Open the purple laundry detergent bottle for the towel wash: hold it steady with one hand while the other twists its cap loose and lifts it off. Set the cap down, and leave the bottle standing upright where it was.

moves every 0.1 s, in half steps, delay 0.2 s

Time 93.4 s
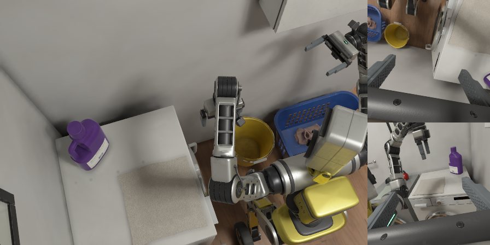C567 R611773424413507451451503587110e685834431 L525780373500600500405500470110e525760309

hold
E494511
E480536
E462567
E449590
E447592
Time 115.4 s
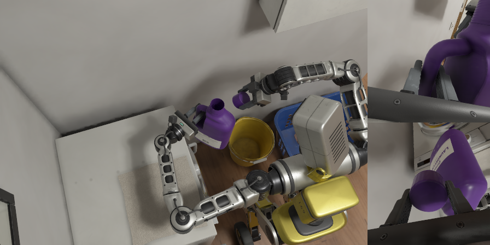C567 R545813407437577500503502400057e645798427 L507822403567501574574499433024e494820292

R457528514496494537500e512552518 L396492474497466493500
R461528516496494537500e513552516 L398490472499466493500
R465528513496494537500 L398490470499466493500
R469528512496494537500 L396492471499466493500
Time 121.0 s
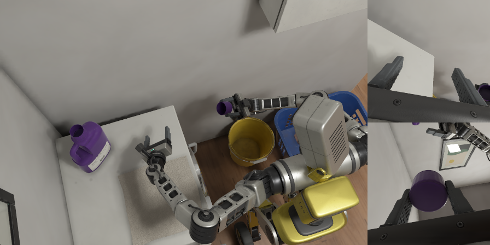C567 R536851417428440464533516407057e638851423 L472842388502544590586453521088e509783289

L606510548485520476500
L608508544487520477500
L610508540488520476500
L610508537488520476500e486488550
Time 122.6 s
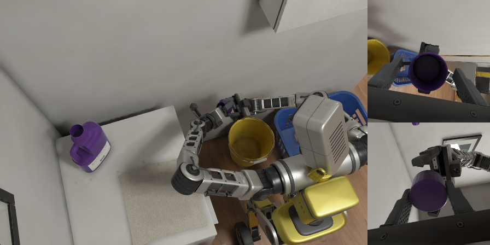C567 R536851417428440464533516407057e638851423 L537852419554549568561422508088e497785323

hold
L500500500500500500495
hold
L500500500500500500495
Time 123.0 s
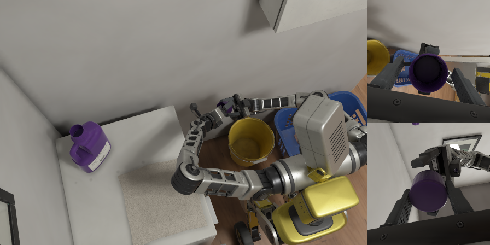C567 R536851417428440464533516407057e638851423 L537852419554549568561422508078e497785323

L500500500
L500500500500500500495
hold
L500500500500500500495
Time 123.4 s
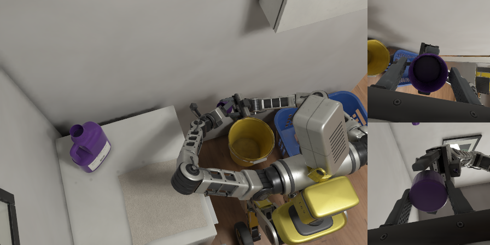C567 R536851417428440464533516407057e638851423 L537852419554549568561422508068e497785323

hold
L500500500500500500495
hold
L500500500500500500495
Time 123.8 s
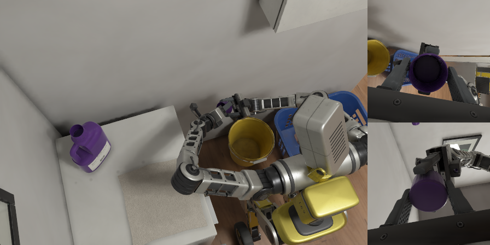C567 R536851417428440464533516407057e638851423 L537852419554549568561422508058e497785323

hold
L500498500500500500495
hold
L500498500500500500495
L500500500500500500504
hold
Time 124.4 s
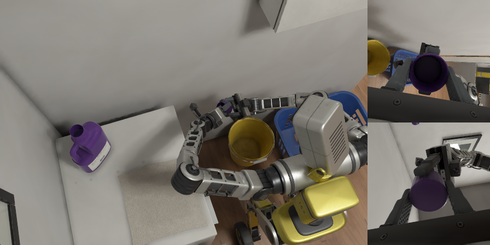C567 R536851417429440464533516407057e638851423 L537852419554549568562422508056e497785323

R500502500500500500533
hold
hold
hold
R503500500 L499498498
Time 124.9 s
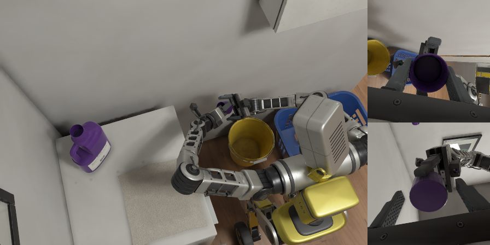C567 R536851417429440464533516407090e638851423 L537852419554549568562422508056e497785323

R512508506 L490490488
R526520513 L475482476500500503500
R542534517 L449478472499500508500
R556540519 L421478476499500514500
R565530501 L402488481495500522500e534456498
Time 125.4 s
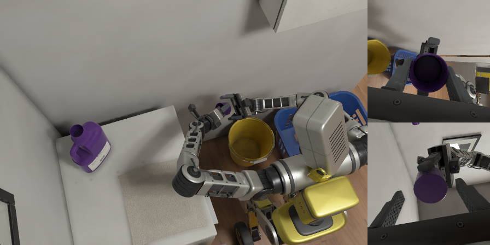C567 R541855419429440464533516407090e642853424 L531849415552551568564423508056e500781318

R567514481 L393498486491500530500e533458515
R555504476 L394510483488500533500e522472518
R538500480 L394518478485500533500e511486514
R518500488 L398522472484502534500e503496507
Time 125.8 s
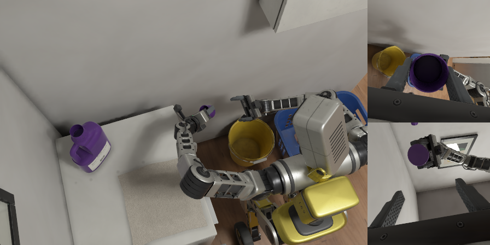C567 R555859417428440465533516407090e654854427 L510848411542564565577438512056e506773319

L402520471482502535500e498502504
L401518470481500534500e499500508
L398512467482498532500e499500511
L396508464482498532500e496502508
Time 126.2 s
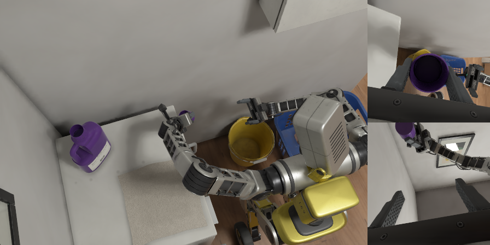C567 R557859416428440464533516407090e657853427 L491852406527578557589457516056e506773320

L394504462481498534500e496504511
L396504461481498534500
L404508462481498531500e494504515
L426528470485498525500e487512516
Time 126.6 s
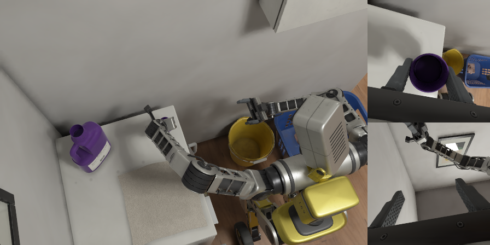C567 R557859416429440464533516407090e656853427 L469853398506589546596482522056e505773322

R500500500 L451550481490498516500e484518518
L477554491495500507500
L493544498
L500536500
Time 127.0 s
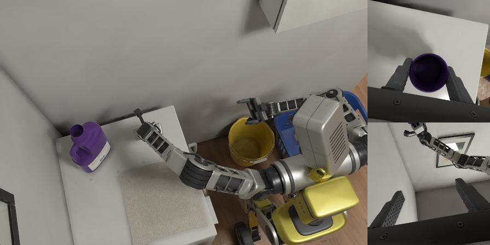C567 R557859416429440464533516407090e657853427 L454862392492593536597500523056e502777325

L501530502
L501518502
hold
hold
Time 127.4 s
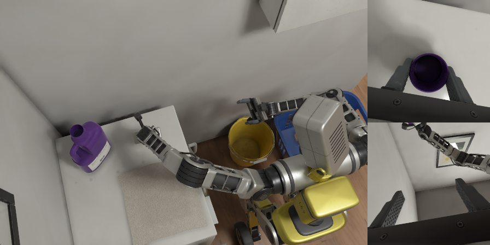C567 R557859416429440464533516407090e657853427 L454867392491593537597500523056e500779326

L502508499499500498528
hold
hold
hold
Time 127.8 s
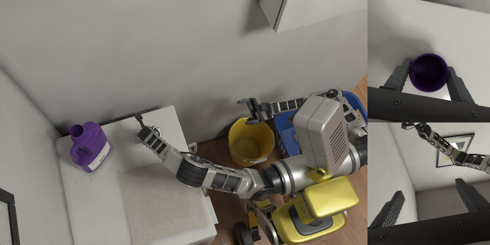C567 R557859416429440464533516407090e657853427 L454868392491593536597500523084e500779327

L502496499
L501484494
L503468487
L509446480
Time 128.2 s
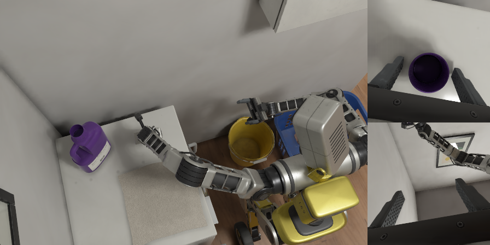C567 R557859416429440464533516407090e657853427 L454867392491593536597500523084e501779326

L516430472
L529424472e539464453
L535430474e535472445
L532448479500500500500e524486450
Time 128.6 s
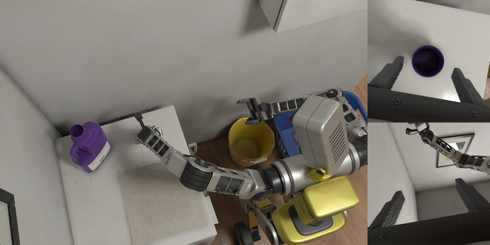C567 R557859416429440464533516407090e657853427 L457856387491593536597500523084e507772319

L523466487e514496463
L512486493e505500481
L504494499
hold
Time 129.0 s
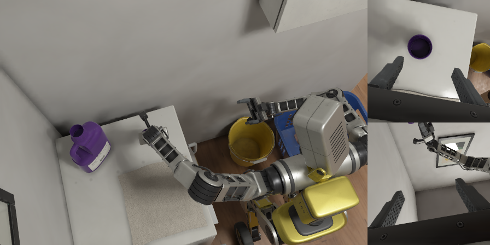C567 R557859416429440464533516407090e656853427 L463845383491593536597500523084e511770310

hold
hold
hold
hold
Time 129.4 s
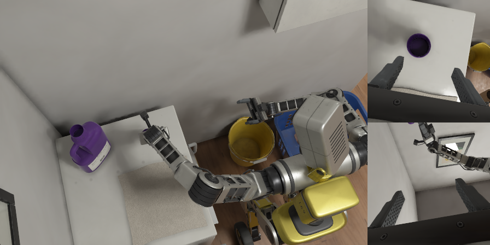C567 R557859416429440464533516407090e656853427 L463845383491593536597500523084e511770310

hold
hold
hold
hold
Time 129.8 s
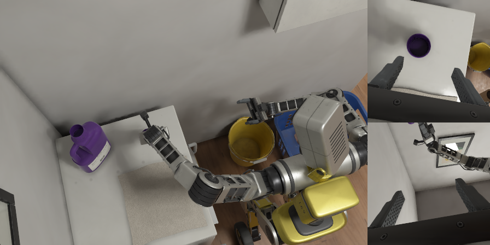C567 R557859416429440464533516407090e656853427 L463845383491593536597500523084e511770310

done
